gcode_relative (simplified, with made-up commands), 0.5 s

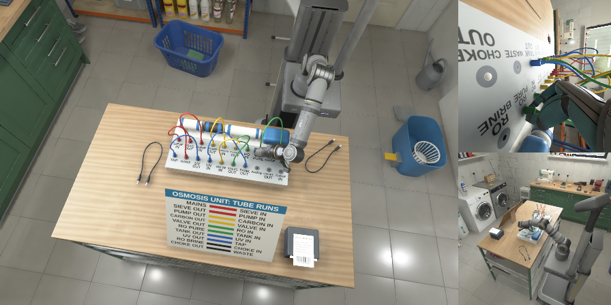R 466 -197 60, -57 -10 -81, 17 -99 1, 1, tips 10 30 103, 13 49 106, 6 38 52. Base. Camera 1065 -273 1191, -45 -5 -89, -14 99 2

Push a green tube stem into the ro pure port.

G91 G1 X0.5 Y-1.0 Z5.6 A0.0 B0.0 C0.0 S0.0
M100 (thumb) -4.6 -24.6 11.3
M100 (index) -6.0 27.5 15.3
